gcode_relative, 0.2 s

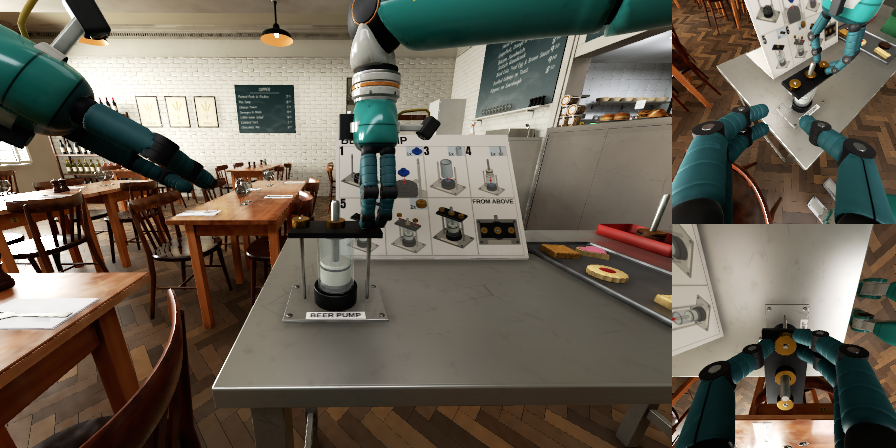R 544 -50 993, 0 0 -100, -100 -6 0, 22, tips 0 -20 145, 12 17 145, -12 22 147. L 465 154 1057, 58 -55 -60, -68 -73 1, 33, tips 0 26 145, 12 -25 146, -12 -24 146. Base. Head 0 17. Camera 202 0 1085, 95 0 -30, 0 -100 0

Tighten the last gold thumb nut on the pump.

T1 G91 G1 X-0.3 Y-0.1 Z1.2 A0.0 B0.0 C0.0 S22.8
T1 M100 (middle) 0.0 -2.1 0.0
